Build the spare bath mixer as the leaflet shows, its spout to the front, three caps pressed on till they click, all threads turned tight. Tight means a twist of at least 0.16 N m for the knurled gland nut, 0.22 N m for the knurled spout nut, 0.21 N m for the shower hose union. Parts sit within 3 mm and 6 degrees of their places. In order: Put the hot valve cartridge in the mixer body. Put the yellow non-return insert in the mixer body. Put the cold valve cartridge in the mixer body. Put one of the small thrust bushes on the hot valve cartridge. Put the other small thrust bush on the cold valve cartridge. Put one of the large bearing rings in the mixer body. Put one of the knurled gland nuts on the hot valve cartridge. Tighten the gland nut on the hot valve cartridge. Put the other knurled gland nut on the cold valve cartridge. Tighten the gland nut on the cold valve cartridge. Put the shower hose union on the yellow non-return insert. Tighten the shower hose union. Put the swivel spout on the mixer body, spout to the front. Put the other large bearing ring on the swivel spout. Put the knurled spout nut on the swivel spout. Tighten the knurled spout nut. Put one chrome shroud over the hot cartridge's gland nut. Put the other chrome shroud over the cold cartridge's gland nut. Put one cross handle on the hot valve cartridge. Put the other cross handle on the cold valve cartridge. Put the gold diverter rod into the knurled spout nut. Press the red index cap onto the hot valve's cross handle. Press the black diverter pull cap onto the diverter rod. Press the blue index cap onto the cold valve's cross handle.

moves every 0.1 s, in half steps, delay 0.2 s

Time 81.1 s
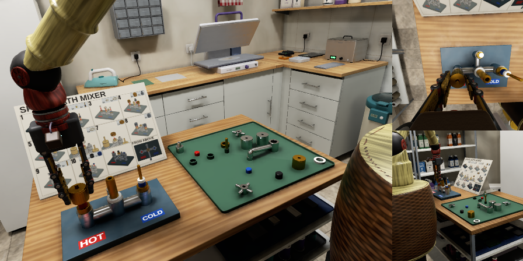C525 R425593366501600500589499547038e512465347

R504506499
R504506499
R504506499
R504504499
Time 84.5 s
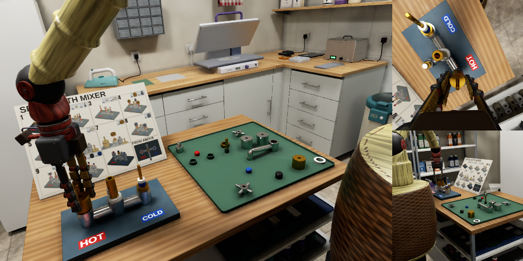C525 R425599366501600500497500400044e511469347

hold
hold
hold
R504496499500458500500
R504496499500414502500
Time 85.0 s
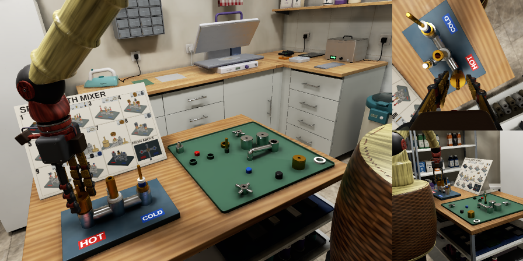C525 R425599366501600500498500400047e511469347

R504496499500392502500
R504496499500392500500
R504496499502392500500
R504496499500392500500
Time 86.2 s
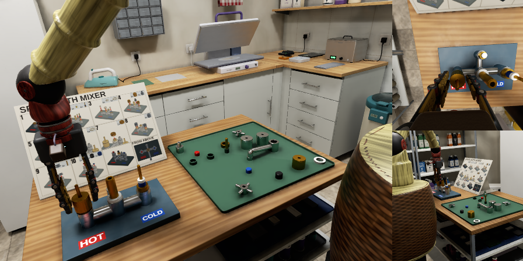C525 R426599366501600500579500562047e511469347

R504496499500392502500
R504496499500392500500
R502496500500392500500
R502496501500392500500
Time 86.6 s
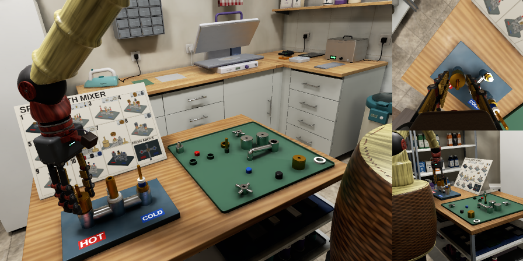C525 R426599366500600500512500599047e511469347

R504496501502392500500
R504496499502392501500
R503496497500392502500
R504496499500392500500
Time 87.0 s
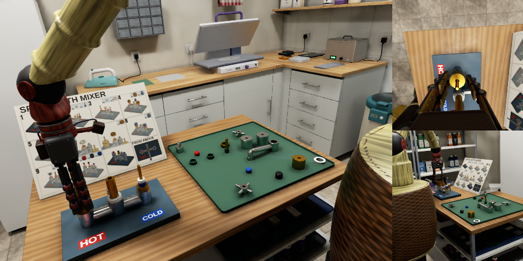C525 R426599366500600500439500579047e511469347

R504496499500392500500
R502496500500392500500
R502496500500394500500
R504496499500394500500
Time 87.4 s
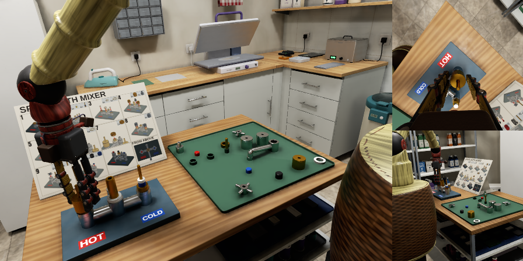C525 R425599366500600500401501512047e511469347

R504496499500392502500
R504494499500392502500
R504494499500392500500
R504496499500398500484
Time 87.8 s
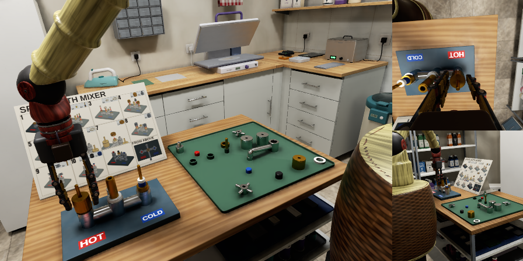C525 R425599366500600500421500439047e511469347

R504498499500432500500
R504496499500468500500
hold
hold
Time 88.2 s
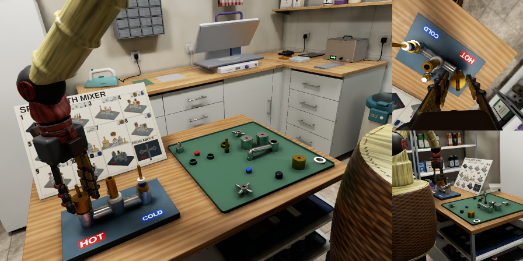C525 R426599366501600500460500408044e511469347

hold
R504496501500500502500
R504496501500500502492
hold
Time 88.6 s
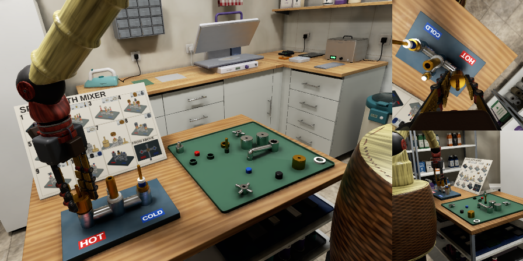C525 R426599366501600500461500408038e511469347

hold
R504496499500544500500
R504496499500588500500
R504496499500608500500
R504496501498608500500
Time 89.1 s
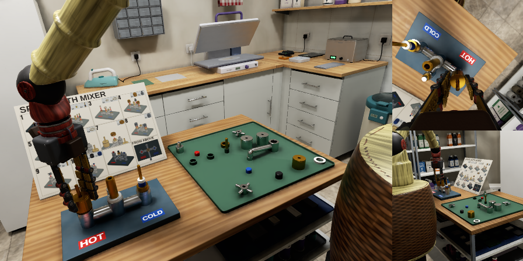C525 R426599366500600500443500418038e511469347

R504496501498608500500
R504496501500608500500
R504496501500608500500
R504496501500608502500
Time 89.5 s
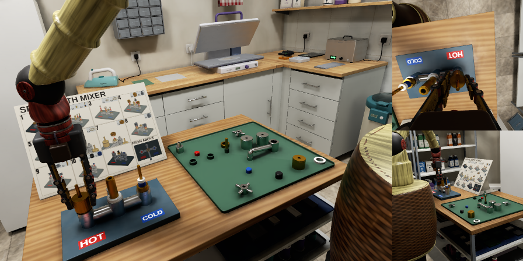C525 R425599366501600500402501482038e511469347

R504496501500608502500
R504496501500608502500
R504496501500608502500
R504496501500608502500
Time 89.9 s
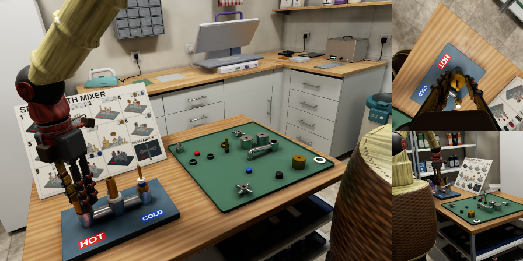C525 R425599366501600500417501556038e511469347

R504496501500608502500
R504496501500608500500
R504496501500608500500
R506496501500608500500
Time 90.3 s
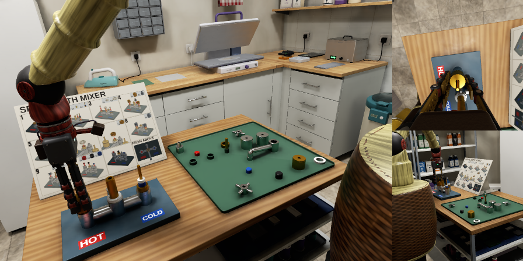C525 R425599366501600500481500598038e511469347

R506496499500610500500
R506496499500610500500
R506496499500608500500
R504496499500608500500
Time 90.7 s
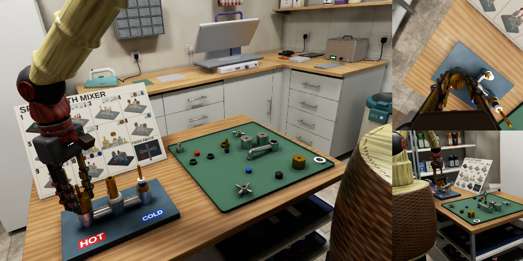C525 R425599366500600500556500583038e511469347

R504496499500608500500
R504496499500608500500
R504496499500608500500
R504496499500608500500
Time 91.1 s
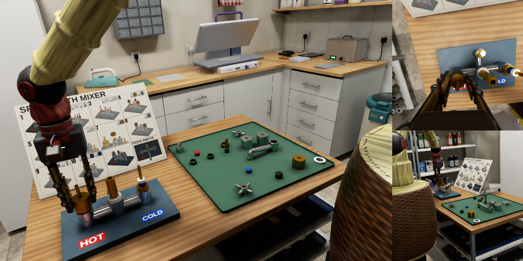C525 R425599366500600500598500519038e511469347

R504496499500608500500
R504496499500608500500
R504496499500608500500
R504496499500608500500
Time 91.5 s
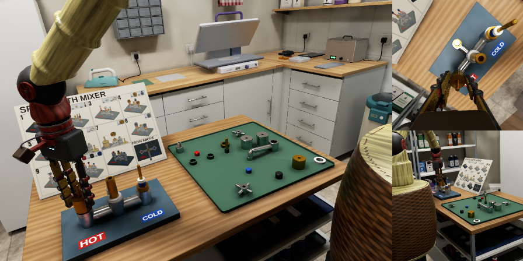C525 R425599366500600500583500444038e511469347

R504496499498608500500
R504496499498602500510
R504496499500570500509
R504496499500532500500
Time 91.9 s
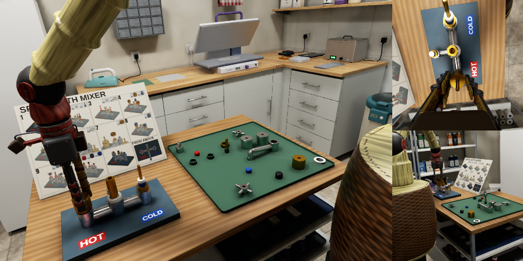C525 R426600366500600500520500402038e511469347

R504496499498510500500
hold
hold
hold
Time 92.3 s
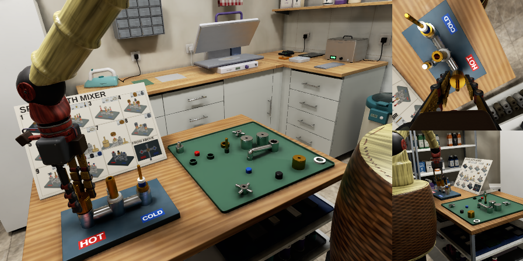C525 R426600366500600500496500400043e511469347

hold
hold
R502496500500456500500
R502494500500412500500
R502494500500392500500
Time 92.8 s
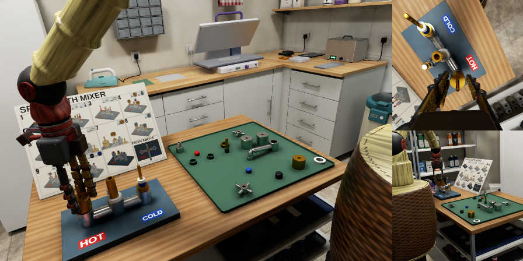C525 R426600366500600500499500400047e511470347

R504494499500392502500
R504496499500392502500
R504496499500392500500
R504496501502392500500
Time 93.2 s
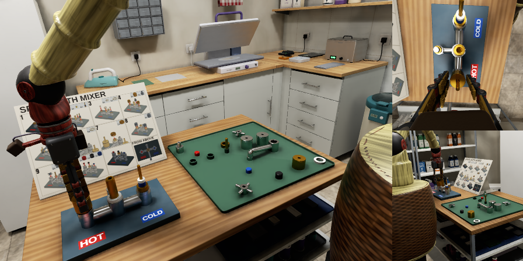C525 R425599366500600500569500427047e511469347

R504496501500392500500
R504496499500392500500
R502496500500392500500
R502496500500392500500
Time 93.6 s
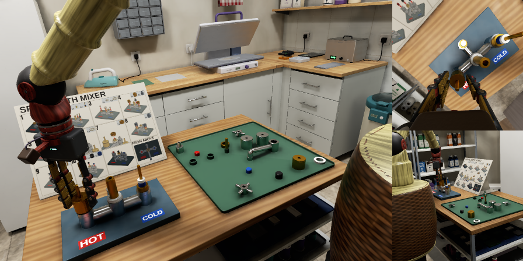C525 R426599366501600500600499497047e511469347

R504496499500392500500
R504496499500392500500
R504494499500392502500
R504494499500392502500
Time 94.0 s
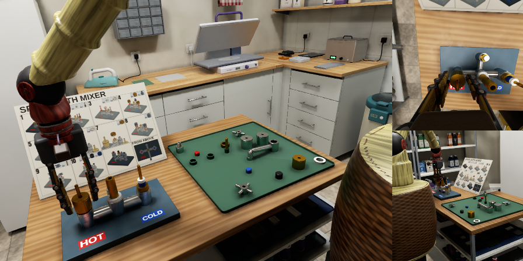C525 R426600366501600500573500569047e511470347

R504496499500392500500
R504498499502392500500
R502496500502392500500
R502496500500392500500
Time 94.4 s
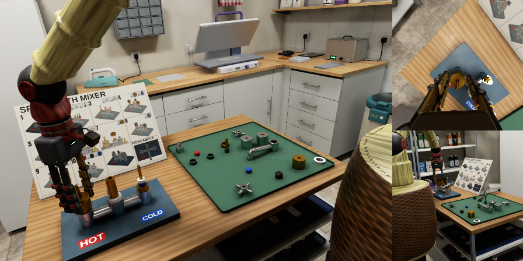C525 R426599366501600500503500600047e511470347

R502496500500392500500
R504496499500392500500
R504494499500392502500
R504494499500392502500
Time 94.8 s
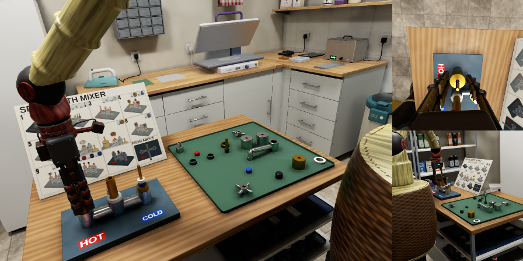C525 R425600366501600500432500573047e511470347

R504496499500392500500
R504496499500390500500
R502496500500390500500
R504496499500392500500
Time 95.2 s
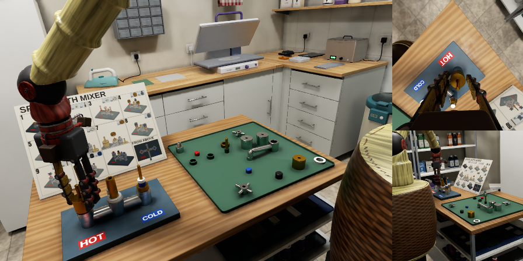C525 R426599366501600500400501503047e511470347

R504496499500392500500
R504496499500392502500
R504496499500398502484
R504496499500432500500
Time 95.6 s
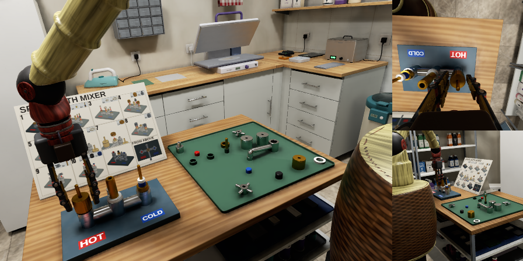C525 R425600366501600500427500431047e511470347

R504496499500468500500
hold
hold
hold
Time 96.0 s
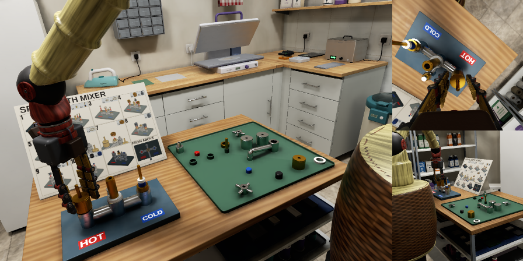C525 R426600366501600500462500408044e511470347

hold
hold
R502494501500500500492
hold
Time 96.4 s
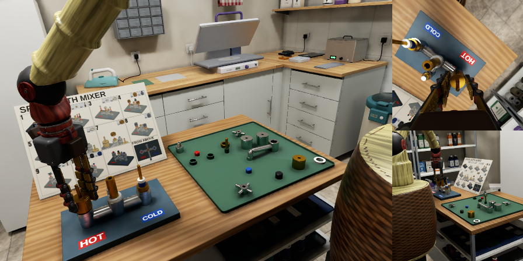C525 R426600366501600500462500408038e511470347

hold
R502494501500544502500
R502496501500588500500
R502496501500608500500
R504496501500608500500
R504496501500608500500
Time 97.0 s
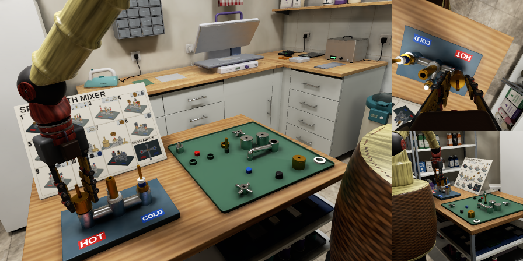C525 R425600365501600499423500437038e511470347

R504496501500610500500
R504496501500610500500
R504496501500610500500
R506496501500610500500
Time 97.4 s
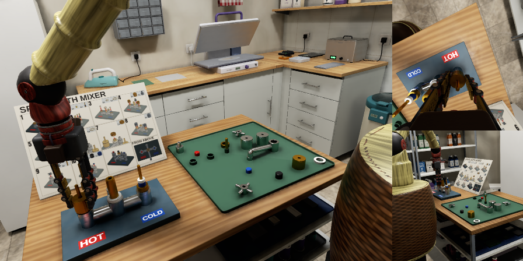C525 R425600366500600500400500509038e511470347

R506496501500610500500
R506496501500610500500
R506496501500610500500
R506496501500610500500
